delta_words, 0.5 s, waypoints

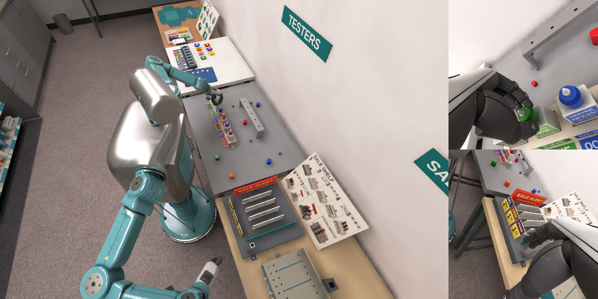R -74 926 54, 0 100 0, 54 0 84, 96, tips 15 -12 123, 21 106 124, 4 106 125. L -71 1020 1092, -1 100 0, -82 -1 -58, 19, tips 16 -30 124, 24 -64 125, 7 -64 125. Base. Camera 1114, -2 83 56, 100 2 0

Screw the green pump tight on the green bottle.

R right 1 tipaway 0 L right 1 cw 26 close 15t501484495i499508497m500507497 B500500500
